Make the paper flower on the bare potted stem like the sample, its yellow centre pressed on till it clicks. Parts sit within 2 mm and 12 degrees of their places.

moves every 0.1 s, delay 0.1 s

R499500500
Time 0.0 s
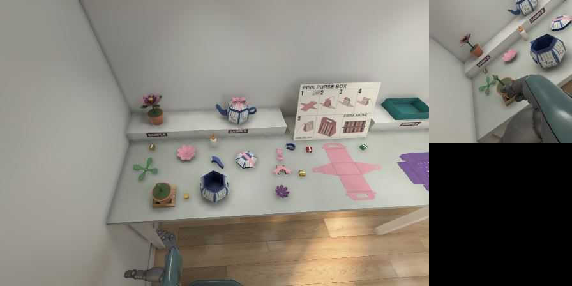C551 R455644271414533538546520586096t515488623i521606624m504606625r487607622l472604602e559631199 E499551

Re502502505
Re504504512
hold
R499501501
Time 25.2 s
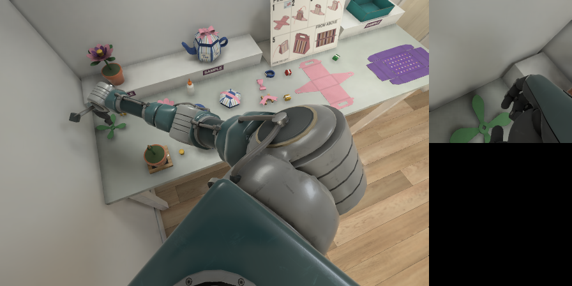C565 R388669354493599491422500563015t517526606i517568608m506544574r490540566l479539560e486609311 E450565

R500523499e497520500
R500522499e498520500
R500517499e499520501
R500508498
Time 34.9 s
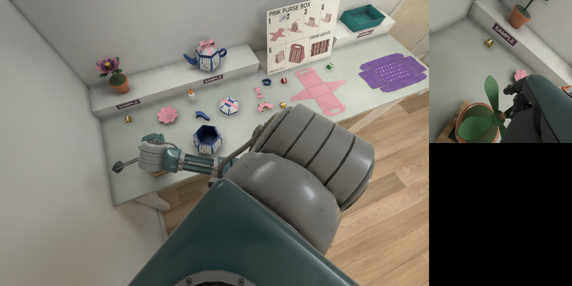C565 R444671317499600498459501591072t515488623i515606624m506544575r490540566l478539560e537633283 E450565

R500488498
R500477499
R501468503499500502500
R502467508498500504500
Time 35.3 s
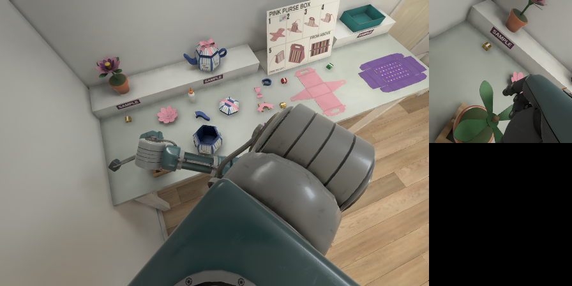C565 R444664317498600498459501591068t515491624i515603624m506544575r490540566l478539560e536633284 E450565

R505478518496500509500
R506492527494501514500e524493512
R508500532493502517500
R508500533493502517500
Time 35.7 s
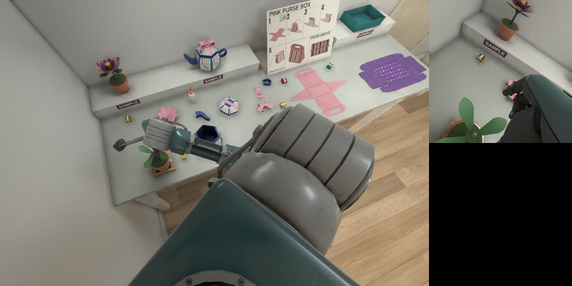C565 R446657326483598492460501592068t515491624i515603624m506544575r490540566l478539560e541631288 E450565

R508500532493502517500
R507501532493502517500
R507501533494502517500
R507501533494502517500
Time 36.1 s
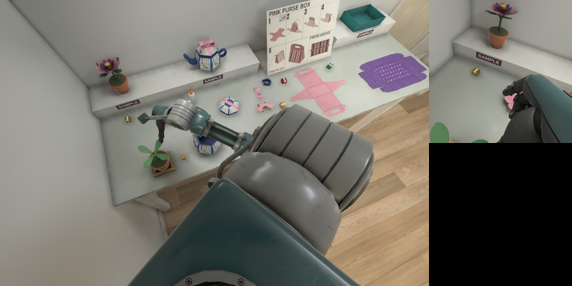C565 R448657339459590482462501592068t515491624i515603624m506544575r490540566l478539560e551628291 E450565

R507503534494502518500
R508506536494502518500
R508511541494502517500
R507515544495502515500e507478537
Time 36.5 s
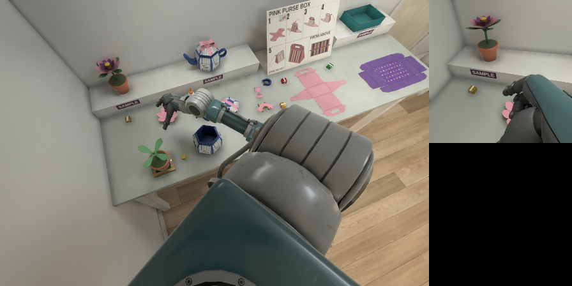C565 R450659354438575475464500593068t515491624i515603624m506544575r490540566l478539560e557623296 E450565

R506524543497502509500e498480537
R506531540500503502500e487487530
R504536532502502496500
R502536525503502492500
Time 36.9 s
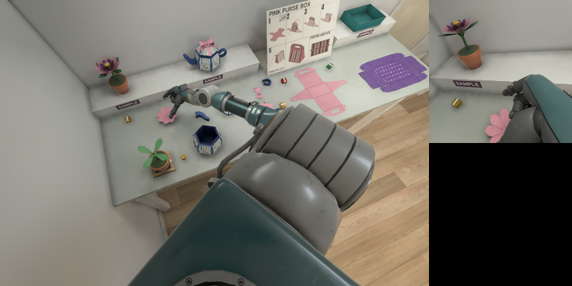C565 R452670372431567475466500594068t515491624i515603624m506544575r490540566l478539560e556616310 E450565

R501530518503501492500
R500521512503501494500
R501510505
hold
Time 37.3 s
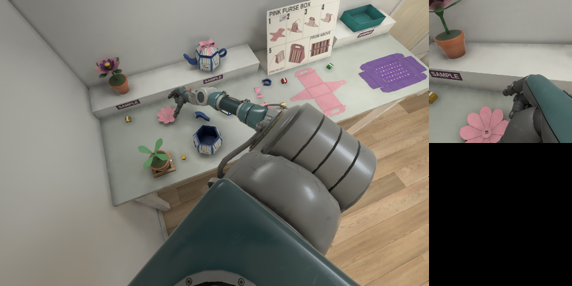C565 R453682380437575479467499594068t515491624i515603624m506544575r490540566l478539560e547616314 E450565

hold
R500499498
hold
hold
R491506495501500495500
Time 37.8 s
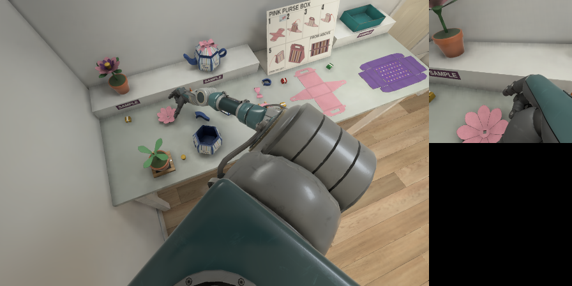C565 R453683380437575479467499595068t515491624i515603624m506544575r490540566l478539560e546617314 E450565

R482513492503500491500
R477519491504500489500
R479523492504500489500
R487522494
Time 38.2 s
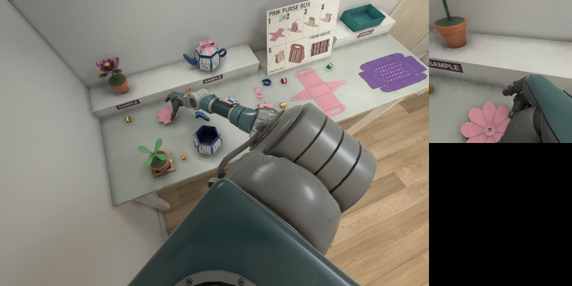C565 R448688379445582481467500595068t515491624i515603624m506544575r490540566l478539560e539620313 E450565

R496518497501500497500
R502510499
hold
hold
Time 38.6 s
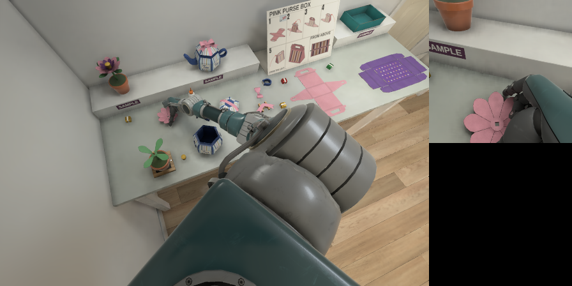C565 R445696378451585483467500594068t515491624i515603624m506544575r490540566l478539560e532621312 E450565

hold
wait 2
Rt500506500i500492501
hold
R500499498t500505500i500494500
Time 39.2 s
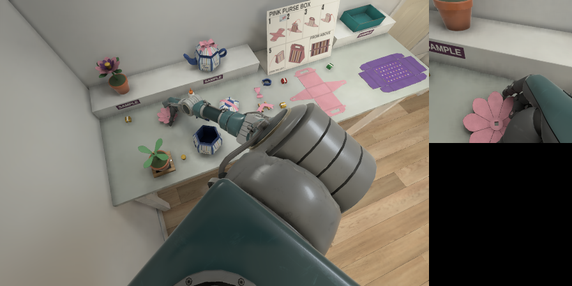C565 R445696378451585483467500594064t515493624i515600625m506544575r490540566l478539560e532621312 E450565

Rt500505500i500496500
Rt500504501i500497501m500500499
Ri500498501m500500498r500500498l501500498
Rm500500497
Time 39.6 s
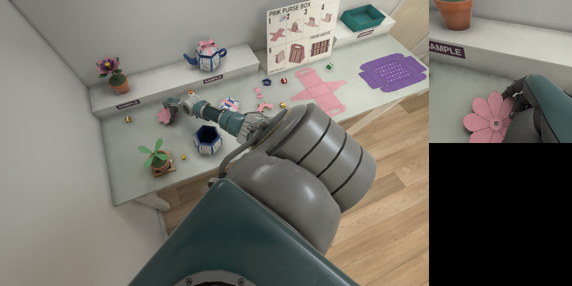C565 R445696378451585483467500594057t515497624i515595625m506544574r490540566l478539560e532621312 E450565

Rm500500497r500500498
Rr500500498l500500499
hold
hold
R500489498
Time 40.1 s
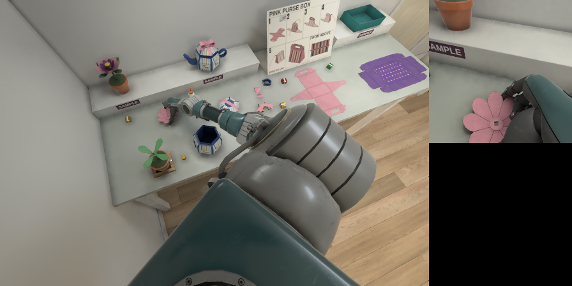C565 R445696378451585483467500594057t515498625i515595626m506544571r490540563l479539557e532621312 E450565

R499478496
R499469488500501500500
R500465478500503500500
R500462469500505500500
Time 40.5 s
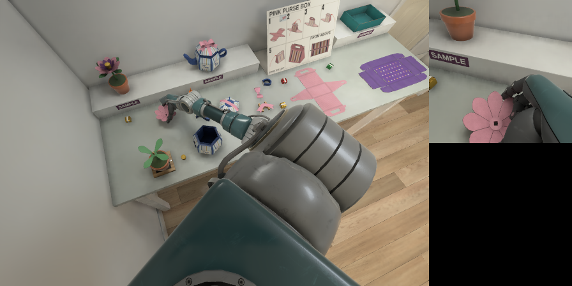C565 R445687375451585483468500595056t515498625i515595626m506544571r490540563l479539557e536622309 E450565

R500462464500505500500
R500462462500506500500
R500462461500506501500
R499463460500506501500
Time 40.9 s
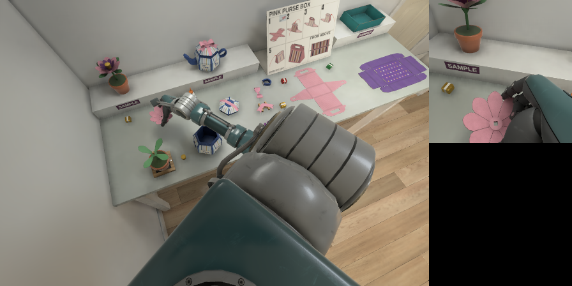C565 R445671361449585488477500597056t515498625i515595626m506544571r490540563l479539557e542628296 E450565

R499464459500506500500
R499467456499506500500
R499472453499506500500
R499482450500507500500e500505467
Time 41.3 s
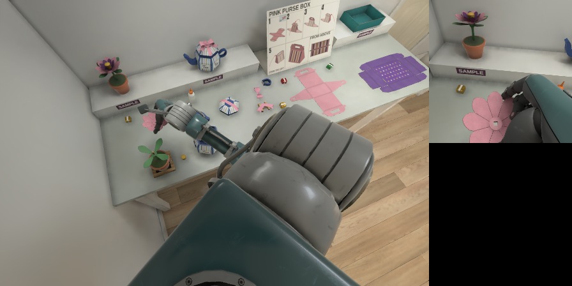C565 R445656344447585493487500599056t515498625i515595626m506544571r490540563l479539557e543632282 E450565

R499492448500507499500t499501500l500501499e509501478
R499502450500507500500e515498490
R499509455500506500500t500501500r500501500e513497491
R499513465499505500500i500498500e509498493
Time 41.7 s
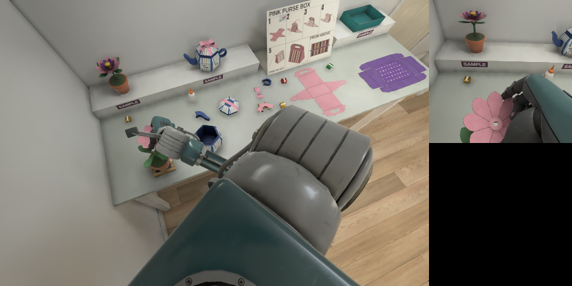C565 R445653324447585499498499600056t515498625i515595626m506544571r490540562l478540556e546633272 E450565

R499512476499503500500e507498498
R500508488t500502500e505499502
Re502499502
Rt500503500
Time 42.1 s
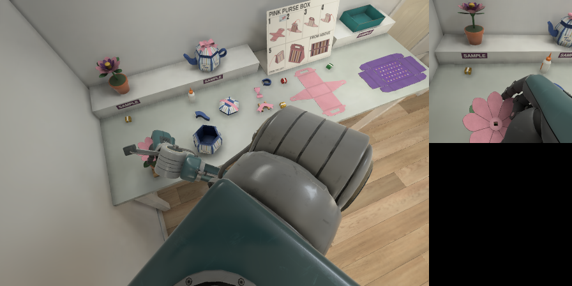C565 R444657316447585501502500600056t515498624i515594626m506544571r490541563l478540556e549632270 E450565

Ri500498500
Ri500497500
hold
R499500500
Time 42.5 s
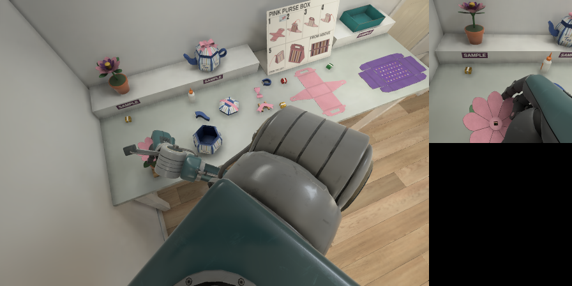C565 R444657316447585500501500600055t515498624i515594625m506544571r490541563l478540556e549632270 E450565

hold
hold
hold
R500500499500500499500
R500500499500500497500t501504501
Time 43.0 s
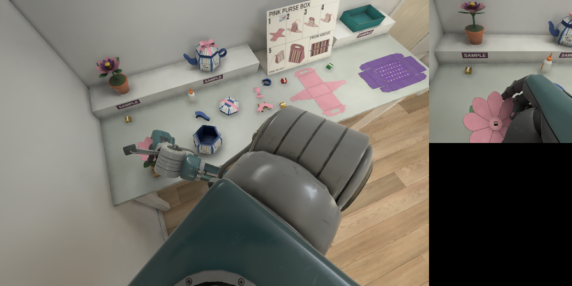C565 R444657316447585500501500600055t515498624i515594625m506544571r490541563l478540556e549632270 E450565

R499500499500500497500
R499500499500500497500
R499500499500500497500
R499500499500500497500
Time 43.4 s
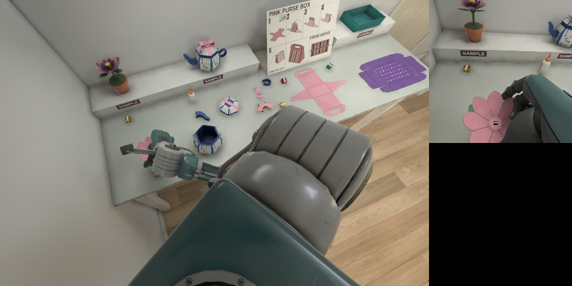C565 R444658316451587500501500600055t516499625i515594625m506544571r490541563l478540556e547633271 E450565

R499501499499500497500
R499501499499500497500
R499504499t499502500i500496501
R500507498500500499500
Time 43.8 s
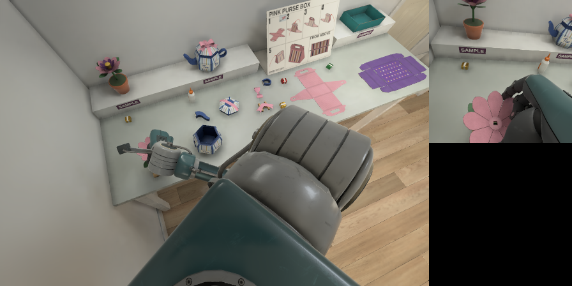C565 R444658317455589499501501600055t516499625i515594625m506544571r490541563l478540556e545633271 E450565

R501506498
hold
R500500499
hold
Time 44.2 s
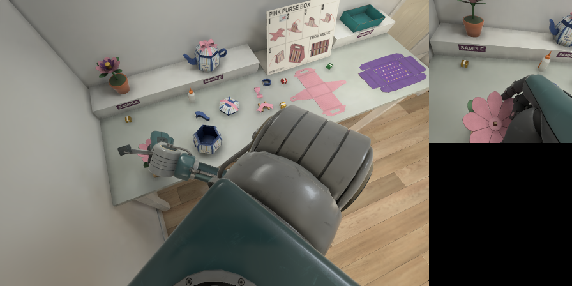C565 R444660316455589499501502600055t515499624i515593626m506544571r490541563l478540556e545633271 E450565

R500500499
R499505499501500498500
R499509499501500496500
R499507499t501503500i500498500
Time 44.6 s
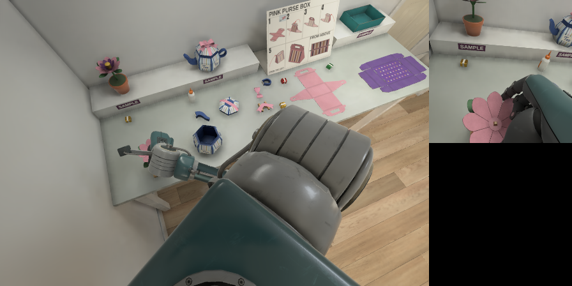C565 R444662316457590500501501600055t515499624i515593626m506544571r490541563l478540556e544633271 E450565

hold
hold
hold
Ri500498500
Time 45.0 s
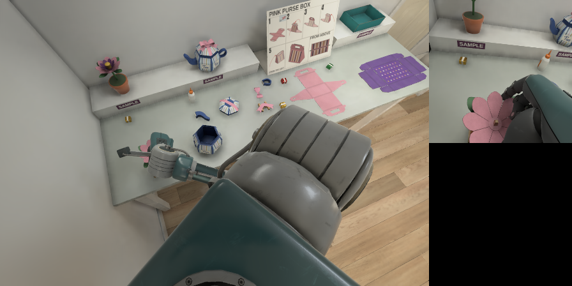C565 R444663317458591500502501600055t515499624i515593626m506544571r490541563l478540556e543633271 E450565

Rt500501500i500499500
Rt500499500i500501500
Rt500498500i500501500
Rt500498500i500502500
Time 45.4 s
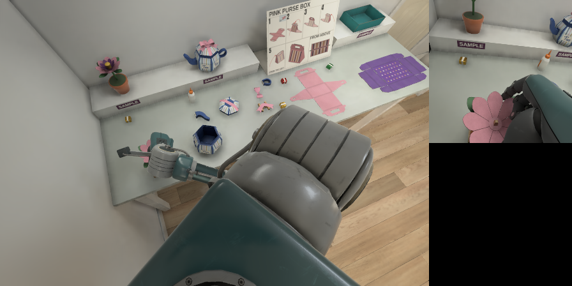C565 R444663317458591500502501600056t515498624i515594625m506544571r490541563l478540556e543633271 E450565

Rt500497500i500503500
Rt500495500i500506500m500500501r500500501l500500501
Rt500495500i500506500m500500502r500500502
Rm500500503l500500502
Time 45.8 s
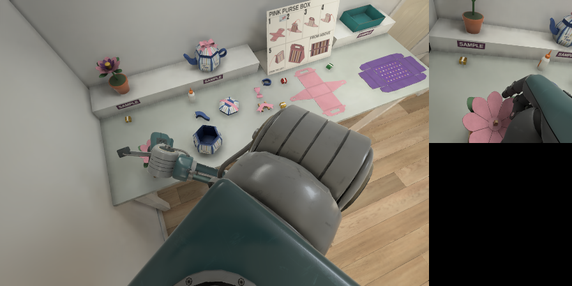C565 R444663317458591500502501600064t515493624i515600625m506544571r490541563l478540557e543633271 E450565

Rr500500502
R500498499
R501487499r500499501l501499501
R505478500500501501500e502499505
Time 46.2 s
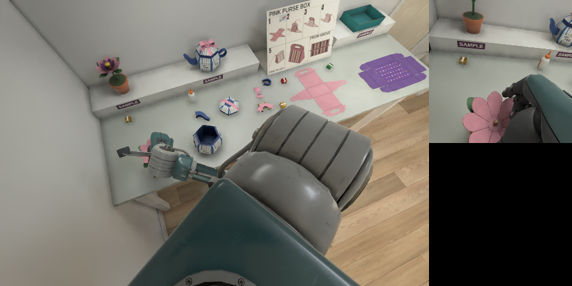C565 R444662317458591500502501600066t515491624i515600625m506544574r490541565l478540558e543633271 E450565

R522482504500505505500i500502499
R541493509501509509500
R553503512501511512500
R556507513502512513500e557476477
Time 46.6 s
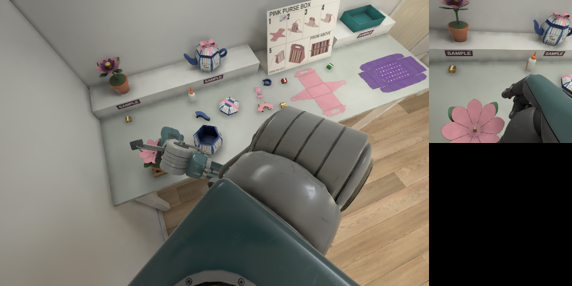C565 R455656320450587504510501599065t515491624i515598626m506544574r490540566l479539559e552631269 E450565

R556509513503513513500e552472474
R555510512503513512500e544471469
R554510512504513511500e534472465
R554511513504513510500
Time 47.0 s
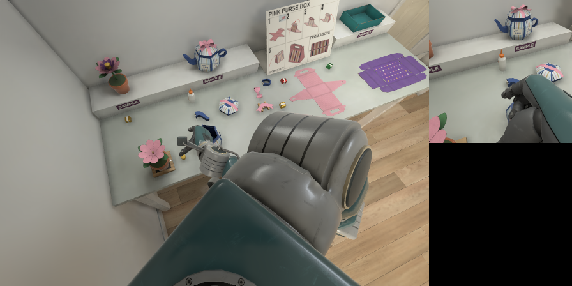C565 R478660326437576517527501596065t515491624i515598626m506544574r490540566l479539559e573620258 E450565

R554511513504512509500
R554511513504512508500e509481466
R553512513504513506500e503486471
R552513513503513505500
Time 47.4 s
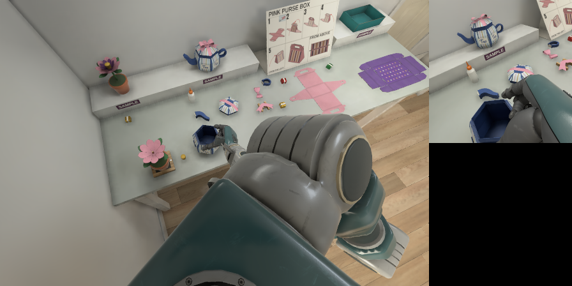C565 R501664332432566532544500590065t515491624i515598626m506544574r490540566l479539559e581610243 E450565

R552512513502513503500
R551512514502512502500
R551513514501512501500
R551513514500513500500e493502493
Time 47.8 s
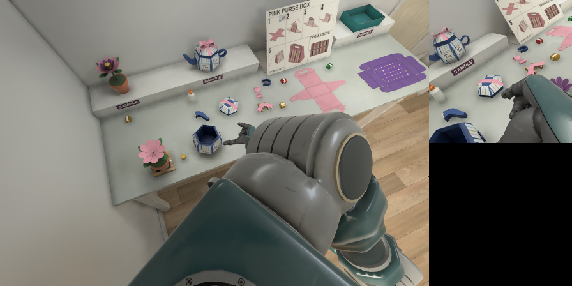C565 R523669339436562546559500581065t515491624i515598626m506544574r490540566l479539559e578608232 E450565

R551513514500513498500e497502499
R550514514499512498500
R550514514498512498500
R550513515498513497500
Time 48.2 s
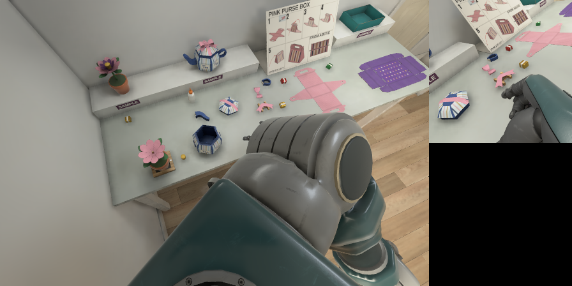C565 R546675345446563556572500569065t515491624i515598626m506544574r490540566l479539559e576608231 E450565

R549513514498512497500e505504513
R545512513498511498500e507502515
R537509510498509498500e506502514
R525507507499507499500e503502511
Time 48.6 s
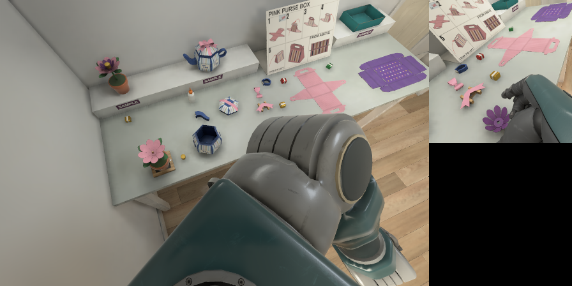C565 R567680351458566562582500557065t515491624i515598626m506544574r490540566l479539559e578610236 E450565

R512503504e502502507
Re501501504
hold
hold
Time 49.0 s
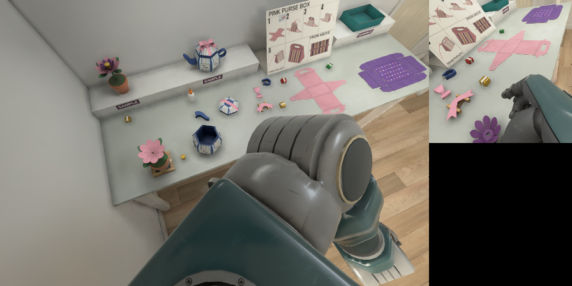C565 R572682353461567563585500553065t515491624i515598626m506544574r490540566l479539559e579610238 E450565

hold
R499500500
hold
R498500500
hold
R498500500
hold
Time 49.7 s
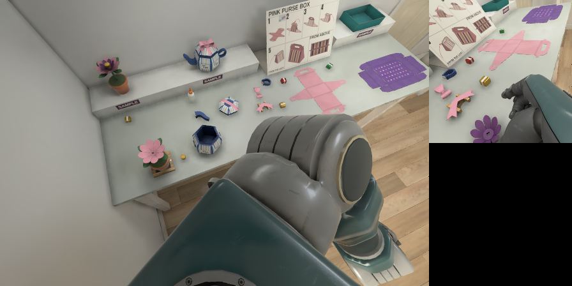C565 R572682353461567563585500553065t515491624i515598626m506544574r490540566l479539559e578610238 E450565

R499500500
R497502503498501499500t500506500i500499499
R494506507496501497500t500512500i500493499
R491511512493500495500t500512500i500494499
R489515517491500494500t500510500i500495499
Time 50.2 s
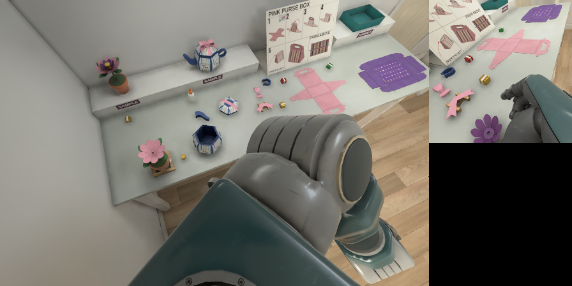C565 R571683354463569562585499552056t515498625i515594627m506544574r490540566l479539559e580610241 E450565

R489517516491500494500i500499499
R491519511493500496500i500497500
R495518505496500498500i500501500e497506517
R498515502t500506500i500495500m500500499r500500499e495506510
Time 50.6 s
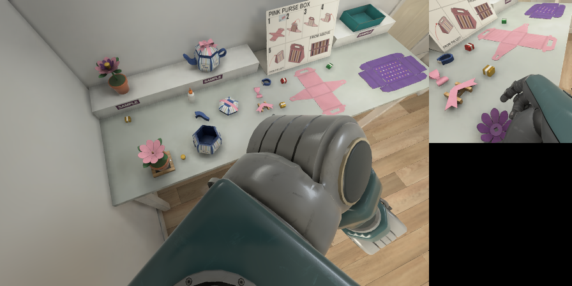C565 R568691359468578553585499552044t515507624i515589625m506544574r490540566l479539559e582612253 E450565

R499510499t499500500i500498500m500500501r500500501
R499505499t500502500i500497500m500500501r500501500
Rt500497500i500501500r500500501
hold
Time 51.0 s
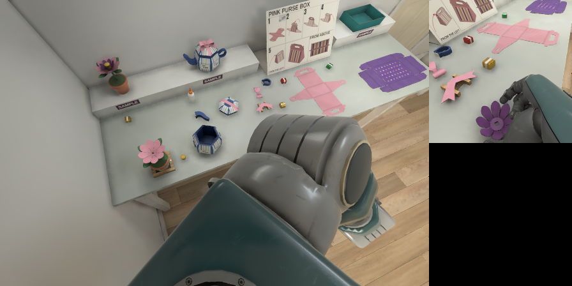C565 R567696360468579552585499552040t515509625i515586626m506544574r490540566l479539559e580614255 E450565

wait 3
R499499499
hold
R499499500
hold
hold
Rt500502500i500498500
Rt500504500i500496500
Ri500496500
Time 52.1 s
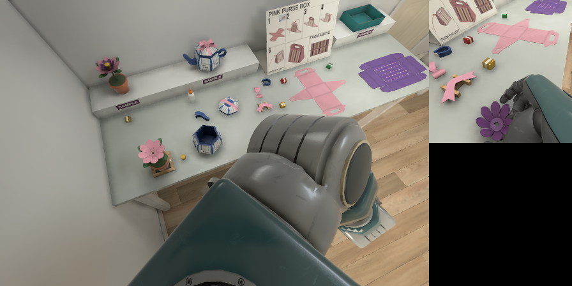C565 R567695360468579552585499552041t515508625i515586626m506544574r490540566l479539559e581614255 E450565

Rt500504500i500496500
Rt500503500i500495500
Rt500503500i500495500
Rt500503500i500495500
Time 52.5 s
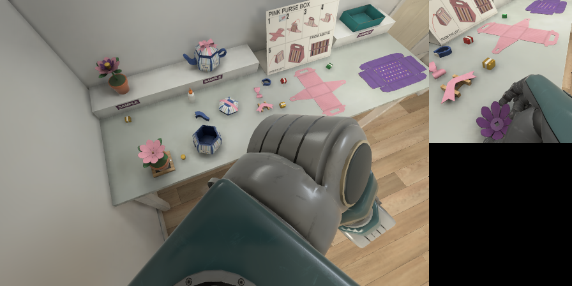C565 R567695360468579552585499552034t515513625i515580626m506544574r490540566l479539559e581614255 E450565

Rt500500499i500499500m500500499r500500499
hold
Rm500500498r500500498l500500499
Rt500502501i500498500
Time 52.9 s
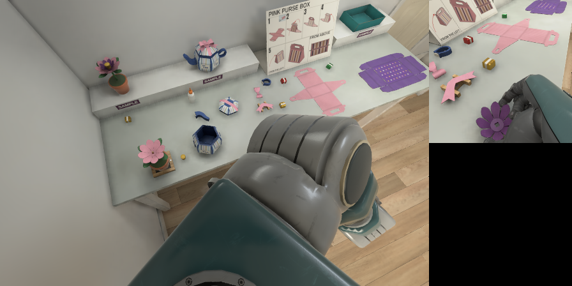C565 R567695360468579552585500552034t515512624i515579626m506544574r490540566l479539559e581614255 E450565

hold
hold
R499489499t500502500
R496478499
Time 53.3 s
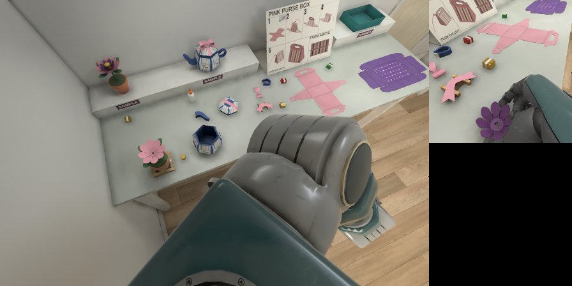C565 R567695360468579552585500552034t515512625i515579626m506544572r490540564l479539558e581614255 E450565

R485472495500498499500
R472472490500496500500e511488494
R461473486500494500500e508491494
R455474485500494500500e503495494
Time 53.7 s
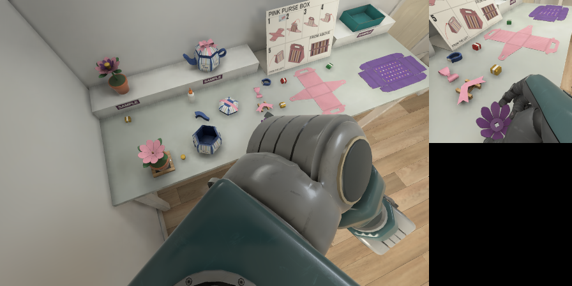C565 R560684357467579551583499555034t515513625i515579626m506544572r490540564l479539558e585609252 E450565

R453475484500494500500e500498494
R453475484501493500500e499500495
R454476484501493500500e498501497
R454476484500493500500e497503499
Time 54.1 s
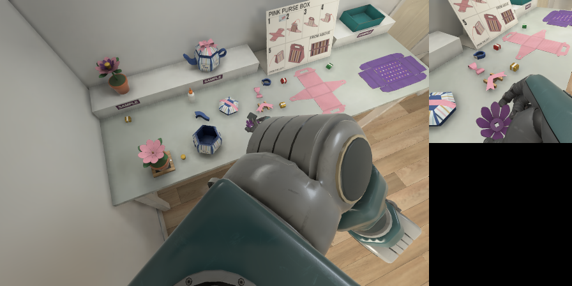C565 R540673350462579548578499563034t515513625i515579626m506544572r490540564l479539558e586608249 E450565

R453476485500493500500e494506501
R452478484500493500500e492509502
R451480483500493501500e489511503
R451482483500493501500e486513504
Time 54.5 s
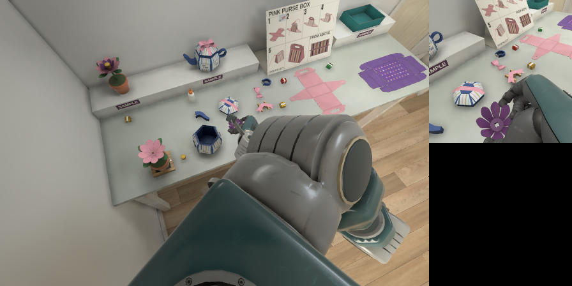C565 R521663344458579545572499570033t515513625i515579626m506544572r490540564l479539558e583610249 E450565

R450483483500493500500e483516505
R449486483500493500500e479518505
R449489482500493500500e476519505
R448491482500493500500e475518507
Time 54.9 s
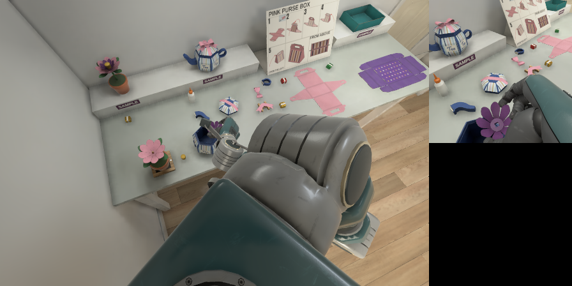C565 R500656336454579540564499576033t515513625i515579626m506544572r490540564l479539558e575617250 E450565

R448494482500492500500e479517519
R448496482500492500500e477516520
R449498482500492500500e475516522
R448499481500493501500e472515522
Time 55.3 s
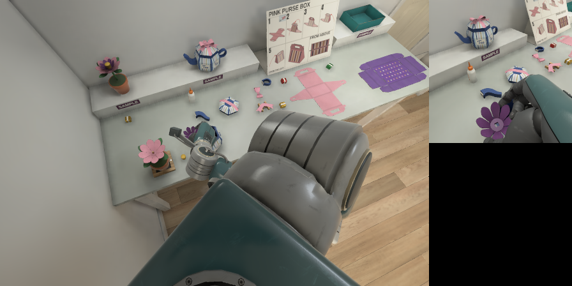C565 R478654329450579535556499583033t515513625i515579626m506544572r490540564l479539558e565625256 E450565

R448500481500493500500e471514525
R449500481500492500500e468512524
R451501482500492500500e469510524
R455503483500493500500e470508522
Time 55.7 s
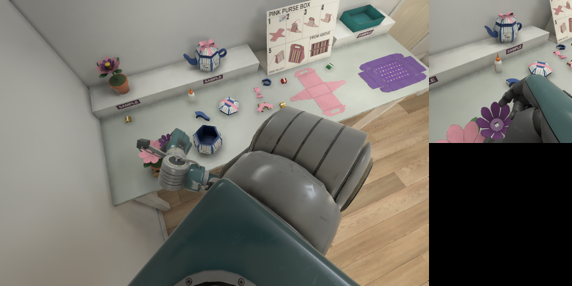C565 R457654321446579530547498588033t515513625i515578626m506544572r490540564l479539558e552631265 E450565

R467506487500495500500e477505515
R479509491e487502511
R490507495499498501500e495500508
hold
